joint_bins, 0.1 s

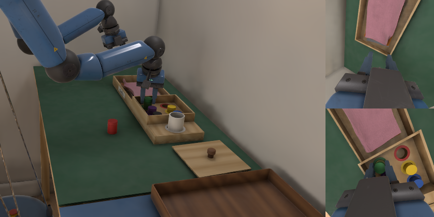R joints -18 24 78 14 -92 -53, 575 7 55, 9 29 -95, 96 -29 0, 31. L joints 15 10 108 5 -99 -93, 543 317 112, 35 0 -94, -92 -18 -34, 40. Torso joints 657. Base. Camera 156 -1178 563, 35 85 -39, 94 -33 11

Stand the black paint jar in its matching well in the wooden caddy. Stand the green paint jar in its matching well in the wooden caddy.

128 128 127 128 129 128 75 128 128 128 128 128 128 109 128 128 128 128
